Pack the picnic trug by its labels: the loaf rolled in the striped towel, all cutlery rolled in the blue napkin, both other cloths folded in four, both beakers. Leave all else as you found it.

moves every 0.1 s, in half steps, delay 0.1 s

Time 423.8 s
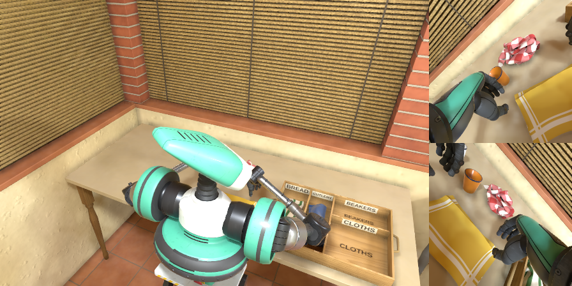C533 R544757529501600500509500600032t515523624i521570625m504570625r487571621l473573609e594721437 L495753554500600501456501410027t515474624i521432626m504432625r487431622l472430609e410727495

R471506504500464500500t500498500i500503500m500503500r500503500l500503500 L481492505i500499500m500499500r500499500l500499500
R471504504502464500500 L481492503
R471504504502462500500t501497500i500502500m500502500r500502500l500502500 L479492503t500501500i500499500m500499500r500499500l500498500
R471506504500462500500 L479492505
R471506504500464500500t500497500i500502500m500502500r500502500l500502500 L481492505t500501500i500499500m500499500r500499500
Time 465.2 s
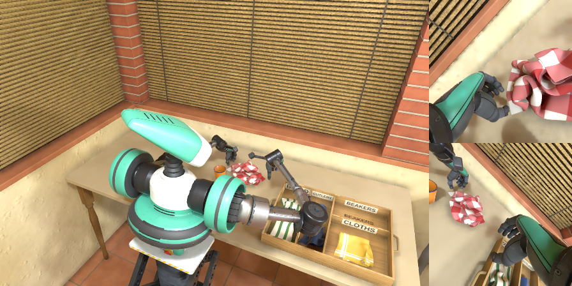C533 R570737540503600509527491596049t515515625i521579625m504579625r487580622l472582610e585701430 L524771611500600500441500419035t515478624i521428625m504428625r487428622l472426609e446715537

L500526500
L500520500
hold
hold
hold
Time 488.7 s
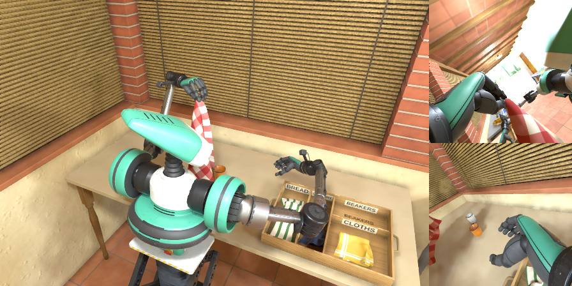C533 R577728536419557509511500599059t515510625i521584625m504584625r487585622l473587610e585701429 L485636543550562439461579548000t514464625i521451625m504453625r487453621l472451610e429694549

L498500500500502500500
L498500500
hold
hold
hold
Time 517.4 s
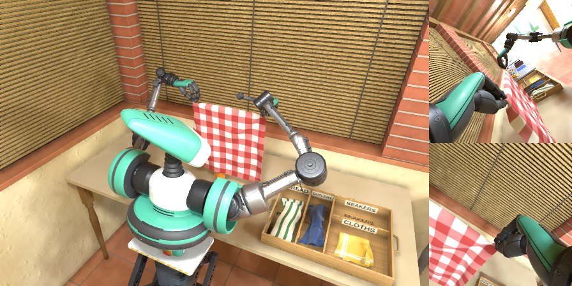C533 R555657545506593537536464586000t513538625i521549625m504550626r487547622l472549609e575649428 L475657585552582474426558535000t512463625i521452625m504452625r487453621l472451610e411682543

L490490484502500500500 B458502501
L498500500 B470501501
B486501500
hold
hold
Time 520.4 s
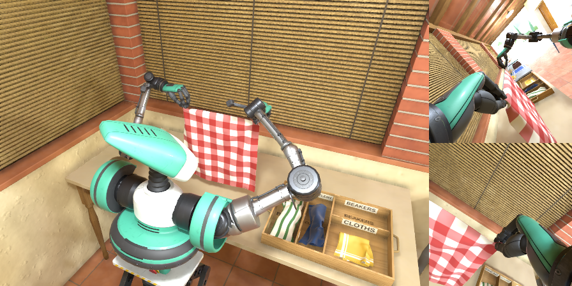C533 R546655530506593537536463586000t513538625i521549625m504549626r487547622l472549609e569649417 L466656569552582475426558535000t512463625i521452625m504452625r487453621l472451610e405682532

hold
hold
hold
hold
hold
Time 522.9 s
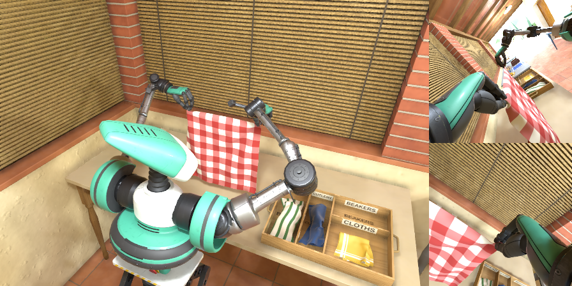C533 R550663537510595529540469586000t513538625i521549625m504549626r487547622l472549609e567648425 L470663576548584476424554537000t512463625i521452625m504452625r487453621l472451610e410676532

R509526518490506498500 L512526516503500507500
R507528509490504498500 L507526509503500505500
R502526500494502499500 L502526500504500503500
R497526495496502501500e500500498 L497526493504500503500
R494528487495500503500 L492526487
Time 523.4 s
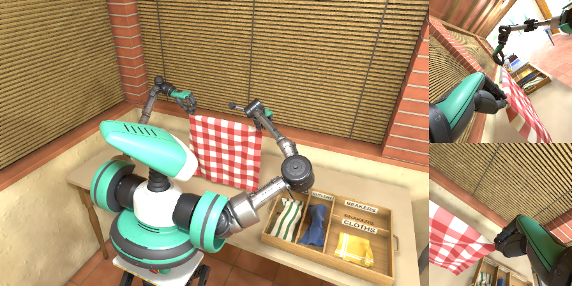C533 R552670539511597522543475587000t513538625i521549625m504550626r487547622l472549609e566648428 L472670578544587478422549539000t512463625i521452625m504452625r487453621l472451610e411678532

R489528480493500503500 L489528480502500502500
R488528476493500503500 L488528476
R488528474 L486528473500500502500
R488528474495500503500 L486528472500500502500
R488528474493500503500 L488528472500500502500
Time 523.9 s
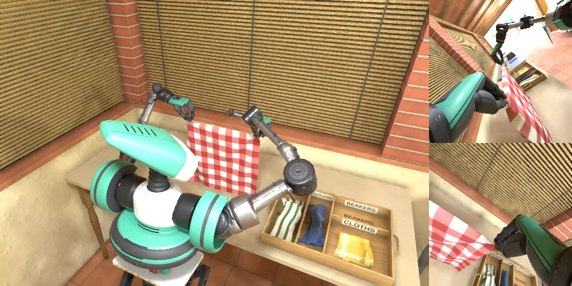C533 R549678533508598518543480588000t513538625i521549625m504550626r487547622l472549609e568651425 L469678572543588480421548539000t512463625i521452625m504452625r487453621l472451610e404693532

R488528474491500503500 L486528473500500502500
R488528474491500503500 L486530473499500504500
R488528476491500505500 L486528473
R486530475491500505500 L488528474502500502500e469530489
R486528473491500503500 L488528474
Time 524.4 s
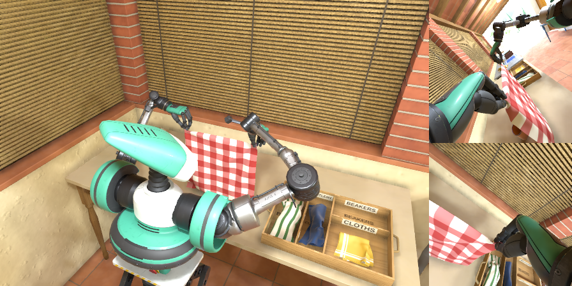C533 R545686526505599511544488589000t513538625i521549625m504550626r487547622l472549609e570653422 L465686565541589481420545539000t512463625i521452625m504452625r487453621l472451610e397703529

R488528474493500503500 L486528473502502502500
R488528474493500505500e504506486 L486530473
R490526476491500505500e502502490 L488528476499500504500
R494516485 L492518485
R497506495
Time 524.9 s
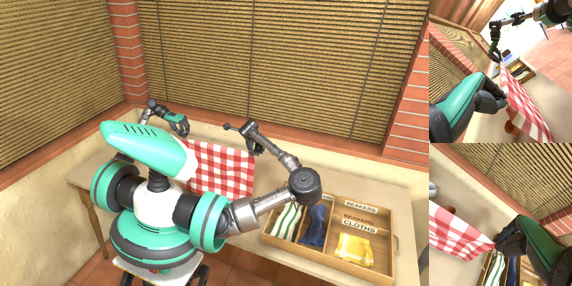C533 R542692520503600505544494590000t513538625i521549625m504550626r487547622l472549609e571654420 L462692559539590481419543539000t512463625i521452625m504452625r487453621l472451610e391709526

hold
hold
hold
hold
R498502498 L498500498
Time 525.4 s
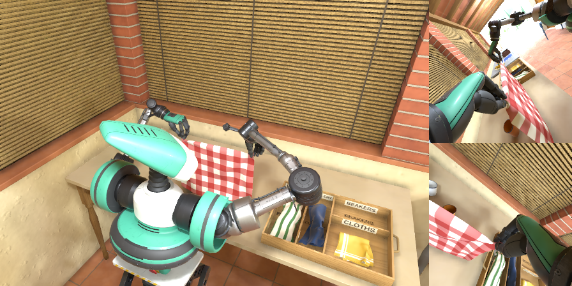C533 R542692520502600505544495590000t513538625i521549625m504550626r487547622l472549609e571654420 L462693559539590481419543539000t512463625i521452625m504452625r487453621l472451610e390710526

R496512489496500501500 L493512491
R491524480493498503500 L491524482502502500500
R488530476491498505500 L488528476502502502500
R488530476491500505500 L486528473
R488528476493500505500 L486528473500500502500
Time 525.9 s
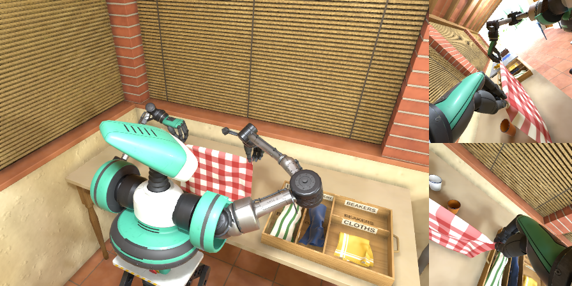C533 R540698515500600499544501590000t513538625i521549625m504550626r487547622l472549609e572656418 L460698554538591481419542540000t512463625i521452625m504452625r487453621l472451610e386714523

R488528474493500503500 L486528473502500502500
R488528474491500503500 L486528473502500502500
R488528474491500505500 L488528472
R488528474491500505500 L486528473500500502500
R488528474491500503500e502500490 L486528473501500504500
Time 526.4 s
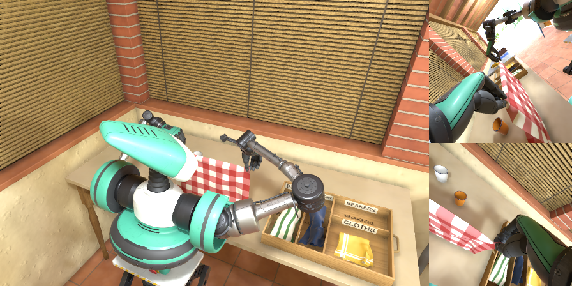C533 R537706508496600492544509590000t513538625i521549625m504550626r487547622l472549609e573659416 L457706547537591482418541540000t512463625i521451625m504452625r487453621l472451610e379720517

R486528473493500503500 L486528473
R486526475493500505500 L486528472
R488528474491500505500 L486528472500502502500
R488528474491500503500 L488528474501502504500
R488530474491500503500 L488528474
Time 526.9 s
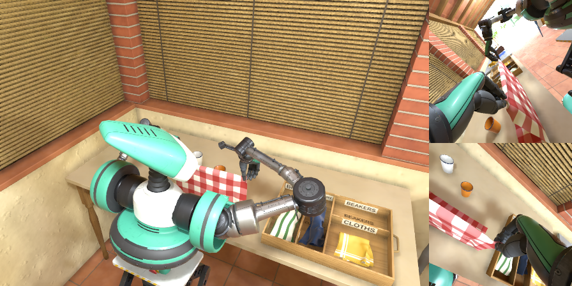C533 R533713501493599486543516589000t513538625i521549625m504550626r487547622l472549609e574661414 L453713540534593483417538541000t512463625i521451625m504452625r487453621l472451610e373724510

R488528474493500505500 L486528473502500502500
R486528473493500505500 L486528473
R486528473491500503500 L486526473500500502500
R488526476491500503500 L486526473499500504500
R491524478493500503500 L488524476
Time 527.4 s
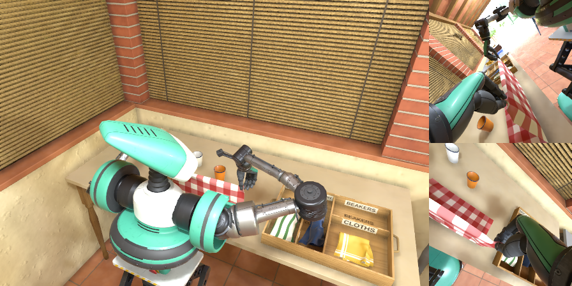C533 R530721494490597479543523587000t513538625i521549625m504550626r487547622l472549609e574663413 L450721533532593484416536541000t512463625i521451625m504452625r487453621l472451610e367728503

R491522480495500503500 L491520480502500502500
R493518483495500503500 L493518483
R494514487496500501500 L494514487
R495510491 L495510491500500502500
R499504496498500500500 L497504495
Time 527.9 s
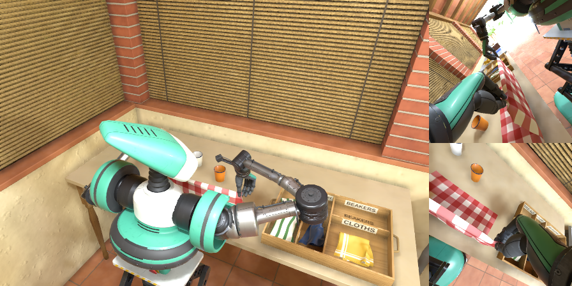C533 R528725490488596476542527586000t513538625i521549625m504550626r487547622l472549609e575665411 L448725529531594485416535541000t512463625i521451625m504452625r487453621l472451610e364729499

hold
hold
R500500500
hold
hold
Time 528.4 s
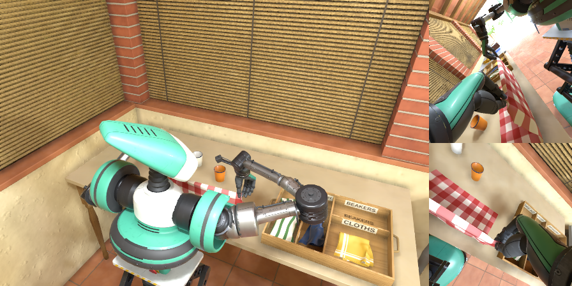C533 R528725490488596475542528586000t513538625i521549625m504550626r487547622l472549609e575665412 L448725529531594485416534541000t512463625i521451625m504452625r487453621l472451610e364729498

hold
hold
hold
hold
hold
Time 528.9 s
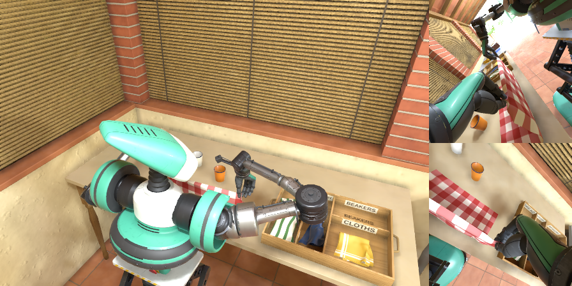C533 R528725490488596475542528586000t513538625i521549625m504550626r487547622l472549609e575665412 L448725529531594485416534541000t512463625i521451625m504452625r487453621l472451610e364729498

hold
hold
R499504496 L499504496
R497508491498498502500 L497508491502500502500
R496514487 L496514487
R496516487496500501500 L496516485501500504500
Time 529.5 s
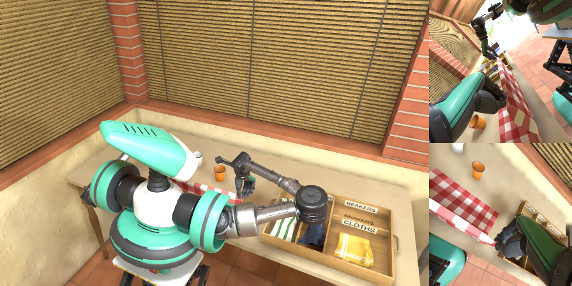C533 R527727488487596474541529586000t513538625i521549625m504550626r487547622l472549609e575666411 L447727527530594485415533542000t512463625i521451625m504452625r487453621l472451610e363730497

R497518493496500501500 L499518492501500504500
R502518502495500503500e499496506 L502518500503500505500
R508516513 L508514513e501496506
R512512524498500502500 L513512522
R514512528498500502500 L514510527
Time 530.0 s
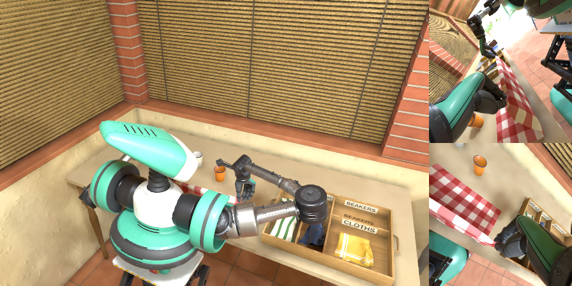C533 R528731489486595471541532585000t513538625i521549625m504550626r487547622l472549609e575666412 L448731528527595487415530542000t512463625i521451625m504452625r487453621l472451610e362730496

R514512528498500502500 L514512527500500502500
R514510528498500502500 L514510528502500502500
R516510529 L514510528
R516512529498500500500 L514512528
R514512528498500502500 L514512528
